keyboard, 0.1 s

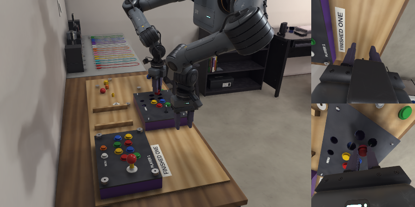R 6 610 1334, 0 100 0, 58 0 82, 23. L 106 578 924, 0 100 0, 97 0 25, 40. Base. Camera 720, 0 46 89, 100 0 0

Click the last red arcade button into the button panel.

R> d4 f3 s4 x6
